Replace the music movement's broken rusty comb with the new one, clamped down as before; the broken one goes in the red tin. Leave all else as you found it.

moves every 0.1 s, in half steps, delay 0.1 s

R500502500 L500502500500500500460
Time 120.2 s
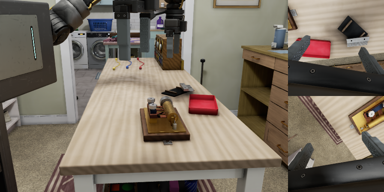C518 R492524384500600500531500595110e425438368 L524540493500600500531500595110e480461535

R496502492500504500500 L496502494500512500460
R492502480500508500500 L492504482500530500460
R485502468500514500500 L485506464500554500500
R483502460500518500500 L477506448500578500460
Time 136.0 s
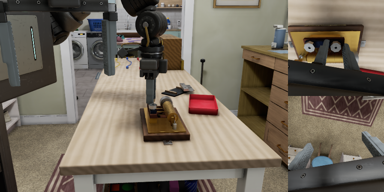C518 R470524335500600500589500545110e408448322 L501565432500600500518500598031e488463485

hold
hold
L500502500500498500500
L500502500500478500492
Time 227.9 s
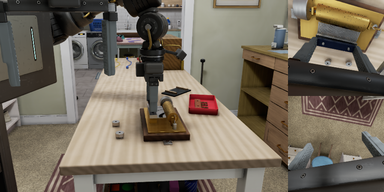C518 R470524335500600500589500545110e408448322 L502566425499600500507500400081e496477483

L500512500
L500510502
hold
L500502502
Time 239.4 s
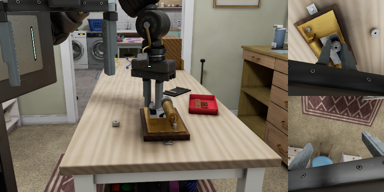C518 R470524335500600500589500545110e408448322 L502564418500600500421500561022e486465473

L500504500502610500500
L500504500502606500500
L500504500500590500500
L500504500500570500500
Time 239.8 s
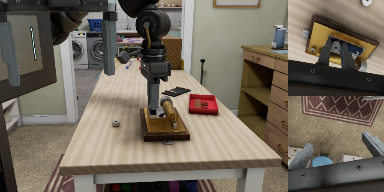C518 R470524335500600500589500545110e408448322 L502564418500600500488500599022e484463471

L500504500500540500500
hold
L500504500500502500500
hold
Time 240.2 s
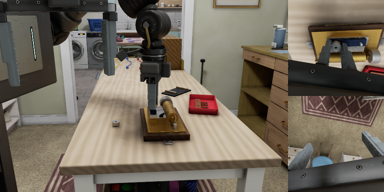C518 R470524335500600500589500545110e408448322 L502564418500600500521500598022e483461470

L500504500500500500510
L500504500500500500509
hold
hold
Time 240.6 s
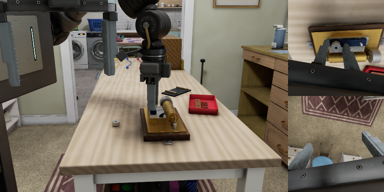C518 R470524335500600500589500545110e408448322 L502565418500600500522500598032e483462470

L502502502500494500500
L502502502500472500500
L500502500500446500500
L500502500500420500500
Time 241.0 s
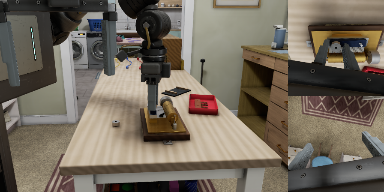C518 R470524335500600500589500545110e408448322 L502565418500600500514500599031e483462470

L502502502500402500500
L502502502500394500500
L500502502500392500500
L500502500500392500500e510512508
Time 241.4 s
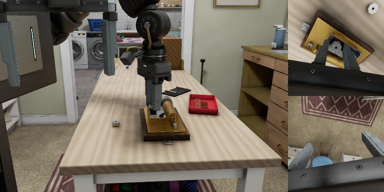C518 R470524335500600500589500545110e408448322 L502565418500600500450500586031e487466473

L500502500500392500500
L500502500500392500500
L500502502500390500500
L502502502500392500500
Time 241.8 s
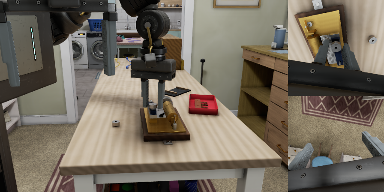C518 R470524335500600500589500545110e408448322 L502564418500600500403500525031e490470475

L502502502500390500500
L500504500500392500500
L500504500500392500500e506512502
L500502500500392500500
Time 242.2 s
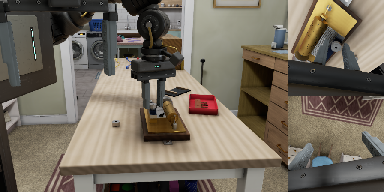C518 R470524335500600500589500545110e408448322 L502564418500600500414500448031e493475476

L500502502500392500500
L500502502500392500500e504506500
L502502500500390500500e498496498
L500502500500392500500e498496498
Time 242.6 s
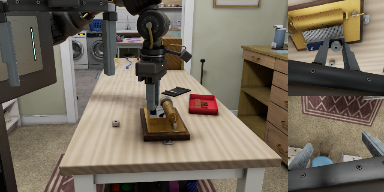C518 R470524335500600500589500545110e408448322 L503564418500600500477500403031e494477477

L500502500500392500500e496494498
L500502502500394500500
L500502502500392500500e498494498
L500502502500392500500e498494498
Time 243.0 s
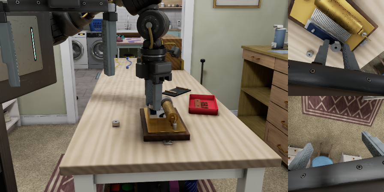C518 R470524335500600500589500545110e408448322 L502564418500600500553500415031e494478477

L500502500500392500500e500500500
L500504500500390500500e498498500
L502502500500390500500
L500502500500392500500e496492500
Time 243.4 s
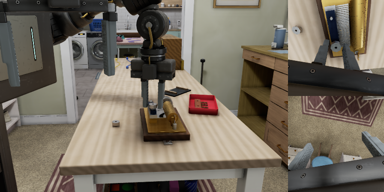C518 R470524335500600500589500545110e408448322 L502564418500600500598500478031e494477477

L500502502500392500500
L500502502500394500500e502502502
L500502500498394500500e498494502
L500502500500410500500
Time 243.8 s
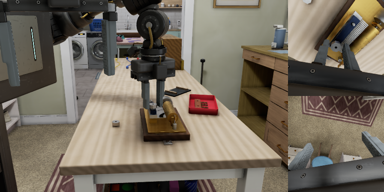C518 R470524335500600500589500545110e408448322 L502564418500600500584499555031e495478477

L500502500500430500500e500500500
L500504500500460500500
hold
L500502502
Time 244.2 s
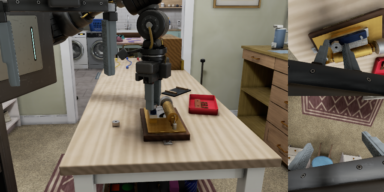C518 R470524335500600500589500545110e408448322 L502564418500600500546499589031e495478477

hold
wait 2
L502502500500500500484
hold
hold
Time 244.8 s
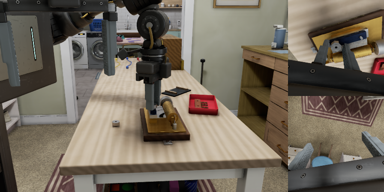C518 R470524335500600500589500545110e408448322 L503564418500600500545499589030e495478477

hold
hold
L500502502500500500492
L500502502500514500500
L500502502500540500500
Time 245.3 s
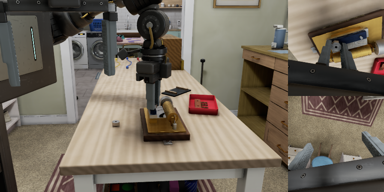C518 R470524335500600500589500545110e408448322 L503564418500600500546499589022e495478476

L500502502500568500500
L500502502500590500500e488478498
L500504502500602500500
L500502502500606500500
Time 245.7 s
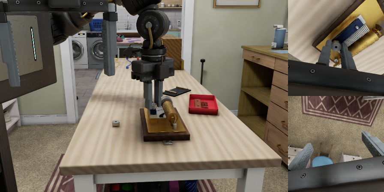C518 R470524335500600500589500545110e408448322 L503564418501600500585499552022e494476476

L500502502500608500500e486474496
L500504502500608500500
L500504502500610500500e484472494
L502504502500610500500
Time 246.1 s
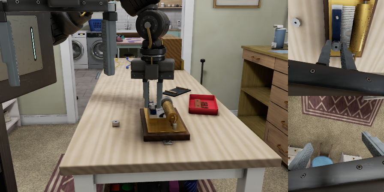C518 R470524335500600500589500545110e408448322 L502564418501600500599499486022e491472475

L502504502500608500500
L502504502500608500500e482476492
L502504502500608500500
L502504502500608500500
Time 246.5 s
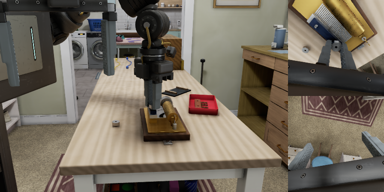C518 R470524335500600500589500545110e408448322 L502564418500600499551499414022e488467474

L502504502500608500500e492492496
L502504502500608500500e498498498
L502504500500608500500e500498500
L502504500500608500500e498498498
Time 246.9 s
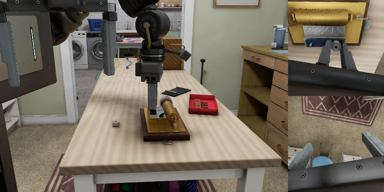C518 R470524335500600500589500545110e408448322 L502564418500600499484499401022e486465473

L502504500500608500500e498498498
L502504500500610500500e498498500
L502504500500610500500e498498500
L502504500500608500500e498498498
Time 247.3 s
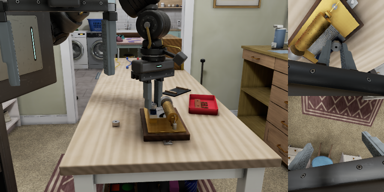C518 R470524335500600500589500545110e408448322 L502564418500600500413500450022e486465473

L502504500500608500500e498498498
L502504498500610500500e498498498
L500504498500610500500e498498500
L500504498500608500500e498496500
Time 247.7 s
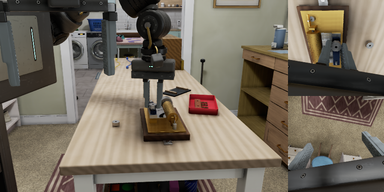C518 R470524335500600500589500545110e408448322 L502564418500600500404500528022e486465473

L500504498500608500500e498496500
L500504498500608500500e498496500
L500504500500608500500e498496502
L500504500500608500500
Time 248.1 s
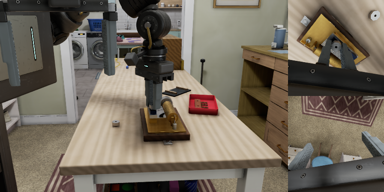C518 R470524335500600500589500545110e408448322 L503564418500600500452500588022e486465472

L500504500500600500500
L498504500500584500500
L498504500500556500500
L498504500500526500500
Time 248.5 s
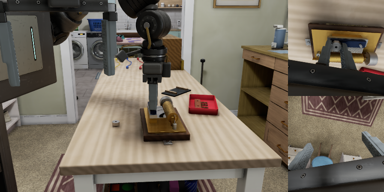C518 R470524335500600500589500545110e408448322 L503564418500600500516499599022e484463471

hold
hold
L500502500500500500500
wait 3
L500502500500500500510
L500502500500500500509
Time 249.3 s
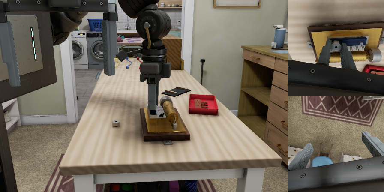C518 R470524335500600500589500545110e408448322 L503564418500600500523499597022e484463470

hold
hold
L500502502500498500500
L500502502500476500500
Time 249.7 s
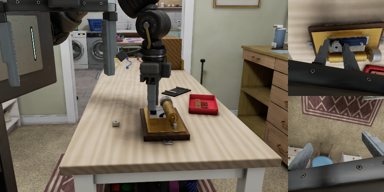C518 R470524335500600500589500545110e408448322 L503564418500600501523499597031e484463470

L500504502498450500500
L500504500498424500500
L502504502500406500500
L500502502500396500500
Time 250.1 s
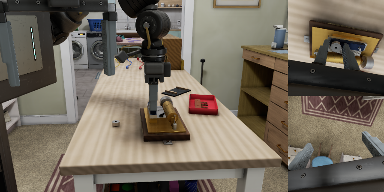C518 R470524335500600500589500545110e408448322 L502565418500600500490500600031e486464472

L500502502500392500500
L500502500500392500500
L500502500500390500500
L500502500500390500500e510514508
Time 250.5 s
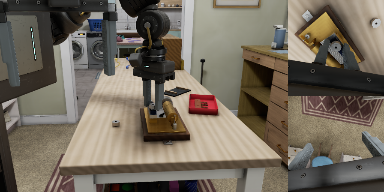C518 R470524335500600500589500545110e408448322 L502564418500600500424500564031e489469474

L502502500500392500500
L500504500500394500500
L500504502500390500500
L500502502500392500500
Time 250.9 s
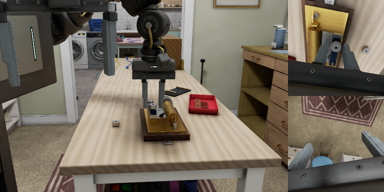C518 R470524335500600500589500545110e408448322 L502564418500600500401500490031e492473476

L502502500500392500500e508512506
L500502500500392500500
L500502500500390500500e502502502
L500502500500392500500e498496502
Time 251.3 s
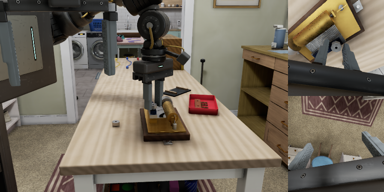C518 R470524335500600500589500545110e408448322 L503564418500600500437500422031e494477477

L500504500500392500500e498496500
L500502502500392500500e498496500
L500502502500392500500
L500502502500392500500e498496500
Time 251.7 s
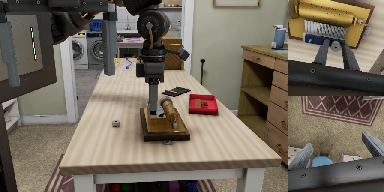C518 R470524335500600500589500545110e408448322 L502565418500600500502500400031e495477477

L500504500500392500500e496492498
L500502500500392500500e496494498
L500502500500392500500e498496498
L502502502500392500500e500498500
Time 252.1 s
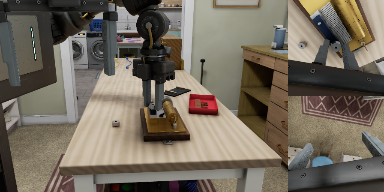C518 R470524335500600500589500545110e408448322 L502565418500600500579499439031e495478477

L502502502500392500500e496492500
L500504502500390500500
L500502500500392500500e496492500
L500502500500392500500e498494500
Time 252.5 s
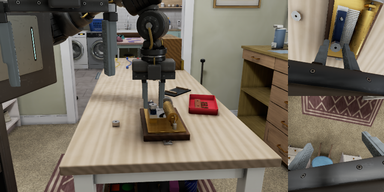C518 R470524335500600500589500545110e408448322 L503565418501600500599499513031e495478477

L500502500500394500500
L500502500498406500500e506510504
L500502502498424500500
L500502502500452500500
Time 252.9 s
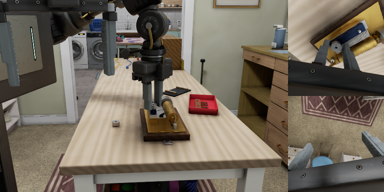C518 R470524335500600500589500545110e408448322 L502565418501600500569499572031e495479477

hold
hold
hold
L500502500500500500485
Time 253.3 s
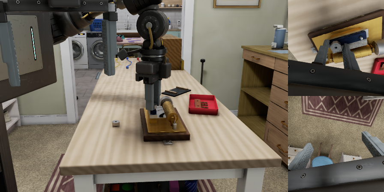C518 R470524335500600500589500545110e408448322 L502565418501600500546499589031e496480477

hold
L502502502
hold
L500502500500502500500
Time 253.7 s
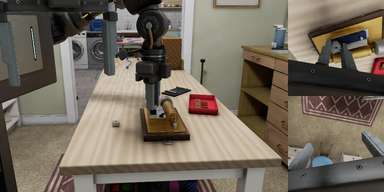C518 R470524335500600500589500545110e408448322 L502565418501600500546499589022e496480477

L500502500500522502500
L500502500500548502492
L500502500498576500500e490480500
L500502500498596500500
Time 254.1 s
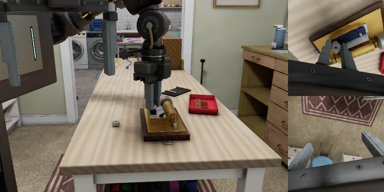C518 R470524335500600500589500545110e408448322 L502565418500600500565499576022e495479477

L500502500500604500500
L500502500500608500500
L500502500498608500500e488474498
L500502500500608502500
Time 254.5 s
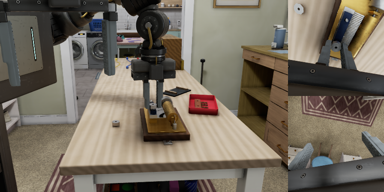C518 R470524335500600500589500545110e408448322 L502565418501600500600499509022e493476476

L500504500500608500500
L500504500500608500500e484476496
L500504500500608502500
L500504500500608502500
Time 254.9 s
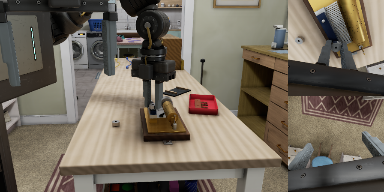C518 R470524335500600500589500545110e408448322 L502565418501600500577499436022e491471475

L500504500500608500500e482474492
L500504500500608500500
L500504500500608500500
L500504500500608500500e494492498
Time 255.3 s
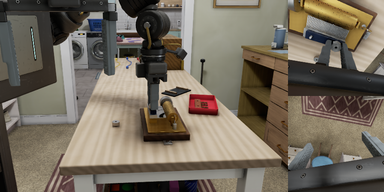C518 R470524335500600500589500545110e408448322 L502565418500600499508499400022e487466473

L500504500500608500500e498498500
L500504500500608500500e500500500
L500504500500608500500e498498500
L500504500500606500500e500498500
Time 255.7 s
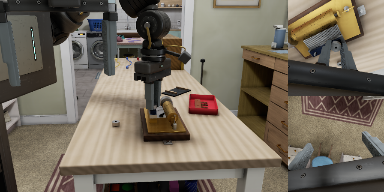C518 R470524335500600500589500545110e408448322 L502565418500600500435499424022e487466473

L500504500500608500500e498496500
L500504500500608500500e500498500
L500504500500608500500e498498500
L500504500500608500500e498498500
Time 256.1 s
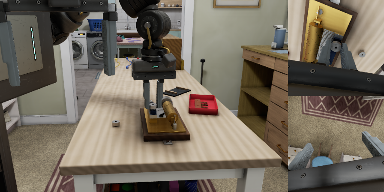C518 R470524335500600500589500545110e408448322 L502565418500600500400500493022e487466473

L500504500500608500500e498498500
L500504500500608500500e500498502
L500504500500608500500e498496502
L500504500500608500500e498498502
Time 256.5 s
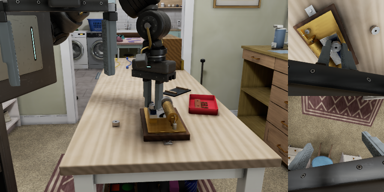C518 R470524335500600500589500545110e408448322 L502565418500600500418500558022e486466472

L500504500500608500500
L500504500500608500500
L500504500500594500500
L500504500500576500500
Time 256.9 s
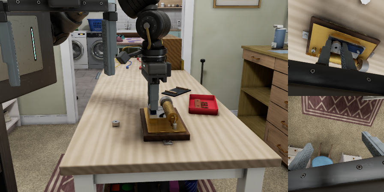C518 R470524335500600500589500545110e408448322 L502565418500600500493500600022e485464471

L500504500500546500500
hold
hold
L500504502500500500510
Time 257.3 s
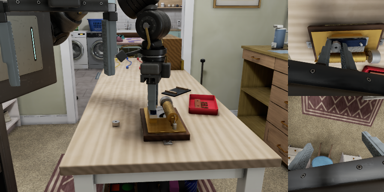C518 R470524335500600500589500545110e408448322 L502565418500600500520499598022e483462470

L500504500500500500509
hold
L502502502
L502500502498496500500
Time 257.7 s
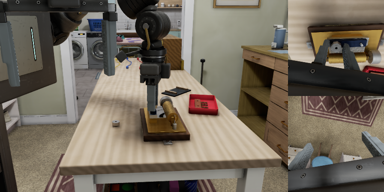C518 R470524335500600500589500545110e408448322 L502565418500600501521499598031e483463470

L502502502500478500500
L500502500500452500500
L500502500500424500500
L502502500500404500500
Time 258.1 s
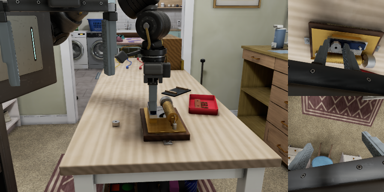C518 R470524335500600500589500545110e408448322 L502565418500600500497500600031e484463471

L502504502500394500500
L500502502500394500500
L500502502500392500500
L500502500500392500500e510512508
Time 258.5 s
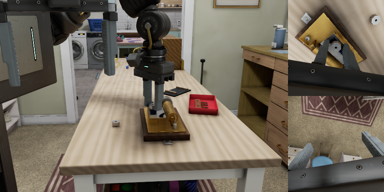C518 R470524335500600500589500545110e408448322 L502565418500600500429500570031e488468473

L500504500500392500500
L500502500500392500500
L500502500500392500500
L502504502500392500500
